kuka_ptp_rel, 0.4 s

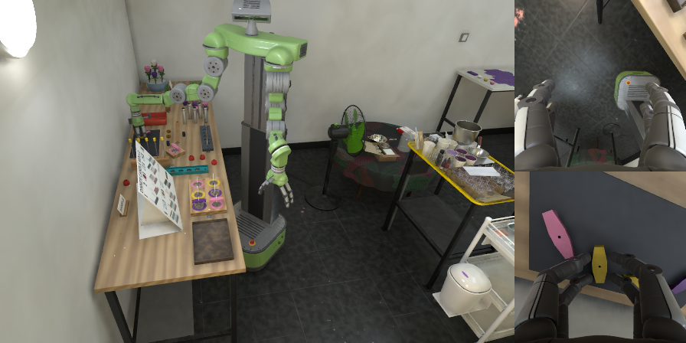R joints 63 20 47 17 31 -101 -100, 320 -665 29, 0 0 -100, 37 93 0, 26, tips 18 -21 147, 18 21 147, -18 21 147, -18 -21 147. L joints 36 -24 80 54 55 -142 109, 397 427 144, 0 0 -100, 0 -100 0, 126, tips 18 74 147, 18 -74 147, -18 -74 147, -18 74 147. Torso joints 807. Base. Camera 1407 1015 1122, -67 -46 -58, -59 81 4

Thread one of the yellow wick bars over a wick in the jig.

R: PTP_REL {A1 0.05, A2 0.42, A3 -0.88, A4 -0.08, A5 -0.31, A6 0.71, A7 -0.37}
